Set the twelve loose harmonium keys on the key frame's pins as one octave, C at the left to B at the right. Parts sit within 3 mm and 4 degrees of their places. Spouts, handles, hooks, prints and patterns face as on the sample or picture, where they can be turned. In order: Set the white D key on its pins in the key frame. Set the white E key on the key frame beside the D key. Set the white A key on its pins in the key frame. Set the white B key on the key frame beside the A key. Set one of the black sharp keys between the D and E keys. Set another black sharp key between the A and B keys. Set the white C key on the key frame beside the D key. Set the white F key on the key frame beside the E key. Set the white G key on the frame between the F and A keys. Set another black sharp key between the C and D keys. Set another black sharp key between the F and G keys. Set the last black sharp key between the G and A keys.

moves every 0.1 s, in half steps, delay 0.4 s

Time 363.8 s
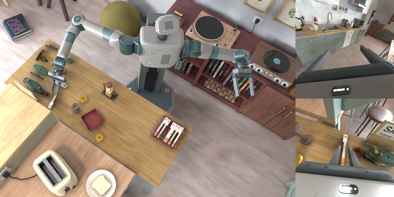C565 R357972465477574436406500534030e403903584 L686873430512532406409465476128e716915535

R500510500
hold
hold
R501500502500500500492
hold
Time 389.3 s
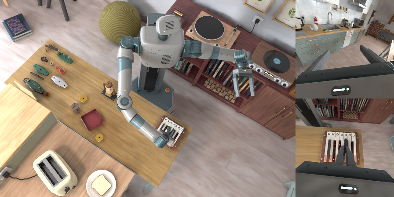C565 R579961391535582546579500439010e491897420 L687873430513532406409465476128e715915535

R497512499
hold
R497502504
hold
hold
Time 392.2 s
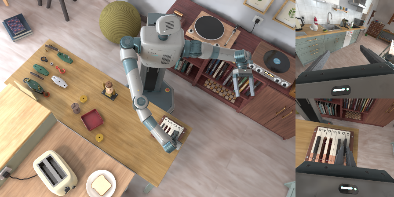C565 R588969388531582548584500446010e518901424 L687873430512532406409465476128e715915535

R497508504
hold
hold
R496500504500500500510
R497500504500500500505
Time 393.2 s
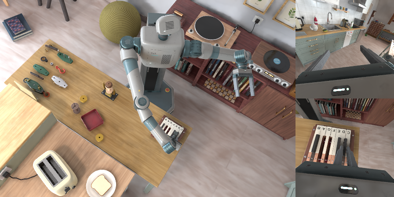C565 R588972387531582549584500446015e520903425 L687873430512532406409465476128e715915535

R494468505
R488458508500502500500
R471462514498504501500
R449474523496508502525e393480480
R423486534496510502500e360484483
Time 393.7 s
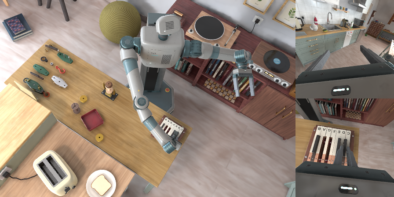C565 R588971388531582548584500446015e519903424 L687873430512532406409465476128e715915535

R402494545496514502500e338482490
R389496551496516502500e333486501
R382496555496518504500
R380496556496518504500
R378498555496518504500
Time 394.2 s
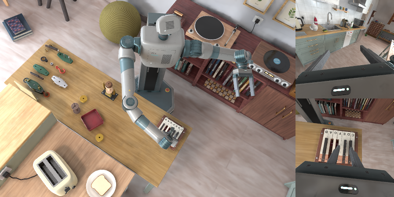C565 R579965392532584545582500442040e500898421 L687873430512532406409465476128e715915535

R378498555496516504500
R378498555496516504500
R378498555496518506500e373480555
R378500555496518506500e379478561
R379500554496518506500
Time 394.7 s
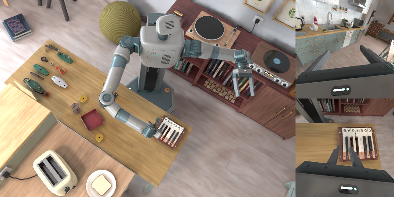C565 R551965404535587535572499431040e456894426 L687873430512532406409465476128e715915536

R379498554498516505500
R379498554498516505500
R379498554496516506500
R379498554496518506500e404488593
R379498554496518506500e407484600
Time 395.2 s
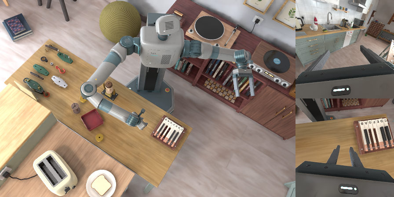C565 R527965415536589528563499422040e433890437 L687873430512532406409465476128e715916535

R379498554497518508500
R379500554497516508500
R379500554497516508500
R379500554497518508500
R379498554499518507500
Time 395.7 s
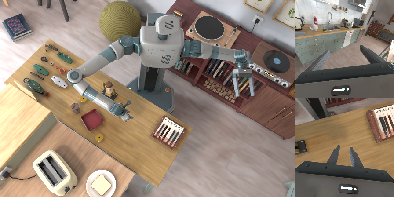C565 R501964427535591520552499414040e410887458 L687873430512532406409465476128e715915535

R381498553499518507500
R381498553497516508500
R382500555497516508500
R382500555497516508500
R380500556499518507500
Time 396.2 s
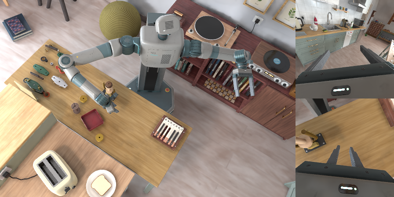C565 R474965438533594514539500408040e394887485 L686873430512532406409465476128e715915536

R381498553499518507500
R381498553500518509500
R381498553498518510500e499508610 Le501498502
R381500553498518510500e505514607
R381500553499518507500e507510599
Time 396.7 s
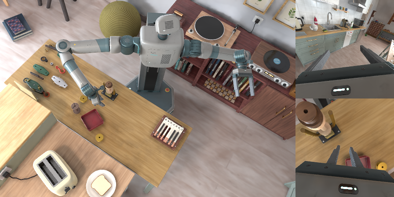C565 R448965450529595508527499404040e386887514 L686873430512532406409465476128e715915535

R382500555500518509500e511508593
R380498556500518509500
R382498555500518509500
R382498555500516509500
R382500555500516509500e515502557
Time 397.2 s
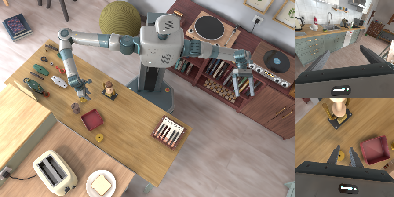C565 R421965462524597503513499401040e386889540 L686873430512532406409465476128e715915536

R381498553500518509500e515508553
R381498553500518509500e514504545
R381498553500518509500e512500537
R381500553501518511500e510500529
R381500553503518510500e507502519
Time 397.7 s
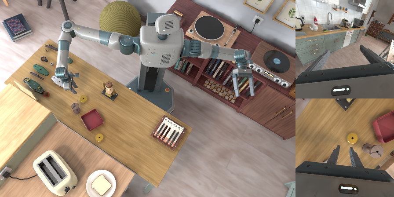C565 R395965473519598500500500400040e389889556 L686873430512532406409465476128e715915536

R381498553503518510500e505498515
R382498555502518508500e503500505
R381498553502518508500e500498500 Le501502497
R383498552503518510500e495494491
R383502552503518510500e495498485
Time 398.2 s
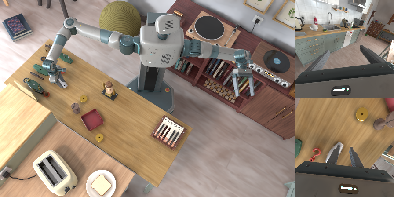C565 R369965485513599498486500401040e392890564 L686873430512532406409465476128e715915536

R382496550503518510500e495500480
R382496550503518510500e492498471
R383500552503518510500e486498460
R387500550503516510500e484498450
R401504543503514510500e486500451
